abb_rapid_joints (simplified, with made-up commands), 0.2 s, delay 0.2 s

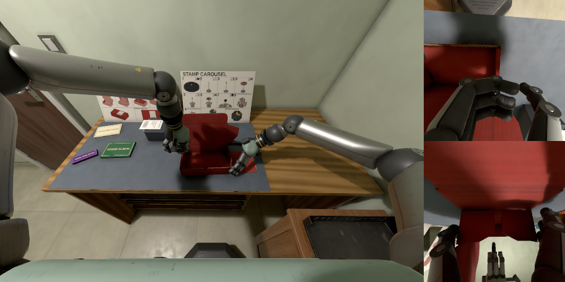R joints 69 49 -84 92 -49 27 -53, 535 -86 48, -7 78 -62, -99 -12 -4, 126, tips 0 -75 143, 23 85 141, 0 85 141, -23 85 140. L joints 116 27 -120 106 -65 16 76, 519 131 119, 1 -1 -100, 2 100 -1, 17, tips 0 55 144, 23 20 106, 0 20 107, -23 20 106. Torso joints 736. Base. Head 0 48. Camera 135 -1 610, 67 0 -75, 0 -100 0
T_ROB_R: MoveAbsJ [68.8,48.6,-83.8,92.1,-48.8,26.9,-52.7], v10, fine, tool0;
T_ROB_R: g_MoveTo 126.1;
T_ROB_R: Set_thumb [0.0,-75.2,143.4];
T_ROB_R: Set_index [23.0,85.4,141.2];
T_ROB_R: Set_middle [0.0,85.4,141.2];
T_ROB_R: Set_ring [-23.0,85.2,140.3];
T_ROB_L: MoveAbsJ [115.7,26.5,-120.4,105.7,-65.3,16.5,75.7], v10, fine, tool0;
T_ROB_L: g_MoveTo 16.8;
T_ROB_L: Set_thumb [0.0,54.6,143.9];
T_ROB_L: Set_index [23.0,20.0,106.2];
T_ROB_L: Set_middle [0.0,20.1,106.5];
T_ROB_L: Set_ring [-23.0,20.1,106.3];
Set_torso [735.7];
Set_base [0.0,0.0,0.0];
Set_head [0.0,48.0];

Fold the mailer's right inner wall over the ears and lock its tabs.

T_ROB_R: MoveAbsJ [68.8,48.6,-83.8,92.1,-48.8,27.0,-52.8], v10, fine, tool0;
T_ROB_R: Set_thumb [0.5,-75.0,143.4];
T_ROB_R: Set_index [23.0,85.3,141.2];
T_ROB_R: Set_middle [0.0,85.6,141.5];
T_ROB_R: Set_ring [-23.0,85.6,141.3];
T_ROB_L: MoveAbsJ [117.8,30.2,-121.7,115.3,-56.9,10.1,52.4], v200, fine, tool0;
T_ROB_L: g_MoveTo 62.9;
T_ROB_L: Set_thumb [0.0,57.6,144.9];
T_ROB_L: Set_index [23.0,-23.3,146.9];
T_ROB_L: Set_middle [0.0,-23.0,147.2];
T_ROB_L: Set_ring [-23.0,-23.2,147.1];
Set_base [0.1,-0.1,0.0];
